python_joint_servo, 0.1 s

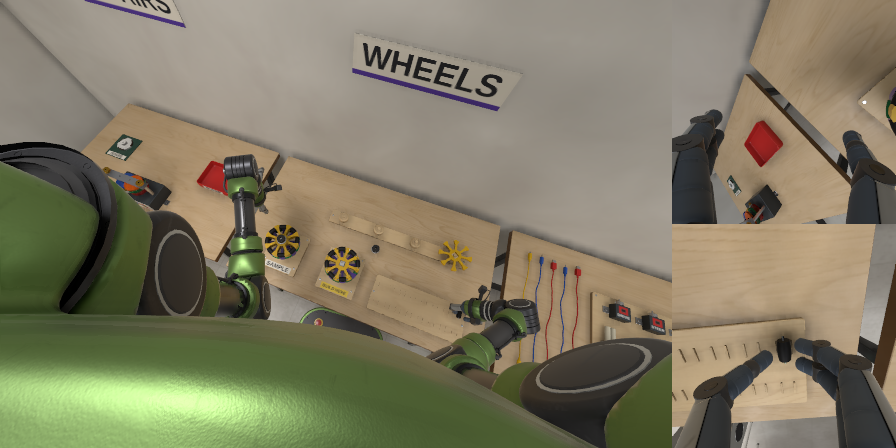R joints 49 -4 74 28 -99 44, 297 -390 41, 0 0 -100, -10 -99 0, 24, tips 0 -21 146, 12 20 147, -12 20 147. L joints 24 0 101 0 -106 0, 488 404 217, 51 23 -83, -75 -34 -56, 126, tips 0 75 145, 12 -74 147, -12 -74 147. Torso joints 832. Base. Camera 89 16 1034, 39 11 -91, 27 -96 0
right.servo_j([0.854, -0.077, 1.300, 0.493, -1.720, 0.766])
right.gripper.move(0.024)
right.move_thumb(0.000, -0.021, 0.146)
right.move_index(0.012, 0.020, 0.147)
right.move_middle(-0.012, 0.020, 0.147)
left.servo_j([0.422, -0.006, 1.754, 0.000, -1.850, 0.002])
left.gripper.move(0.126)
left.move_thumb(0.000, 0.075, 0.145)
left.move_index(0.012, -0.074, 0.147)
left.move_middle(-0.012, -0.074, 0.147)
torso.move(0.832)
base.move(0.000, 0.000, 0.000)

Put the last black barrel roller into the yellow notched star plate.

right.servo_j([0.854, -0.062, 1.246, 0.491, -1.686, 0.747])
right.move_index(0.012, 0.021, 0.147)
